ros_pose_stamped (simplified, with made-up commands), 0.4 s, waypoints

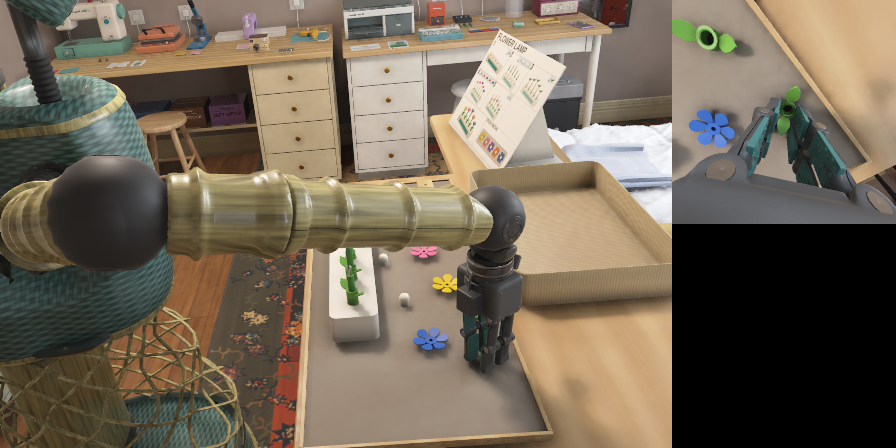R 788 -396 33, 0 0 -100, 55 -84 0, 21. Base. Camera 615 -1110 673, -4 87 -49, 100 0 -9
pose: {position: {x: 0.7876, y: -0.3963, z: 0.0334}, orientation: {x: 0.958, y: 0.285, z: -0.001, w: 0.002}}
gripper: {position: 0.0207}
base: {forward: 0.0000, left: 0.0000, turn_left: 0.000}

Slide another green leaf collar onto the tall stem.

pose: {position: {x: 0.7876, y: -0.3958, z: 0.0453}, orientation: {x: 0.958, y: 0.285, z: -0.001, w: 0.002}}
gripper: {position: 0.0003}
